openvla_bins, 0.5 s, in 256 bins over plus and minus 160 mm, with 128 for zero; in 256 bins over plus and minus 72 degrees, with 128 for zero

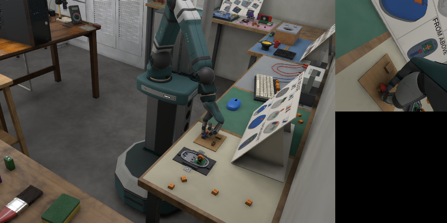R 161 91 1185, -42 85 32, 81 51 -29, 0, tips 15 35 125, 16 56 126, 6 44 74. Base. Camera 720, 8 -84 -54

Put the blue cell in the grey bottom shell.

129 122 124 128 128 128 1 128 130 128 128 127 128 128 128 125 128 128 128
